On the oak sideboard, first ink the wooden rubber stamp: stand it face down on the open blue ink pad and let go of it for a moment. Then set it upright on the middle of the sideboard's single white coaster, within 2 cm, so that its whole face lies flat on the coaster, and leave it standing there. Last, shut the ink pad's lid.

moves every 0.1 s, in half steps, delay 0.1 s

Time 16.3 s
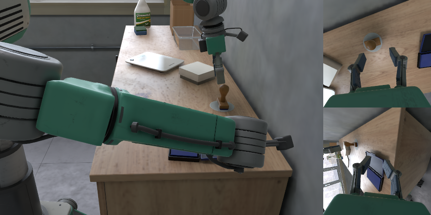C527 R547602395522560577484580442033e457537335 L546589471520598492495493400050e474497519

L427502411468486502462e496488500
L425506411468486502500e497492490
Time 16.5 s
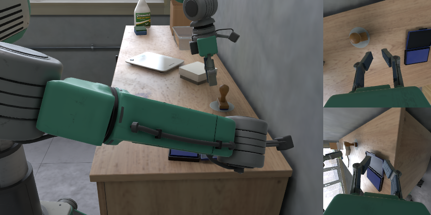C527 R547602395522560577484580442033e457537335 L539589462521596482501482402026e472494520

L427506411468486502500
L427504411468486502500
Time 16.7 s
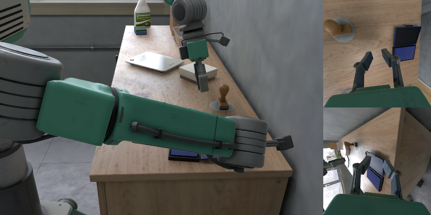C527 R547602395522560577484580442033e457537335 L531590452521594473506471404023e472491519

L425504411468488502500
L425504411468488502500
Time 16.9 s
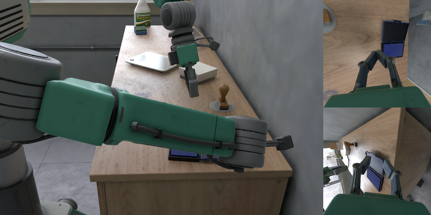C527 R547602395522560577484580442033e457537335 L524591442522590463511460409000e471489516

L425506411468486502500
L427506411466486500500
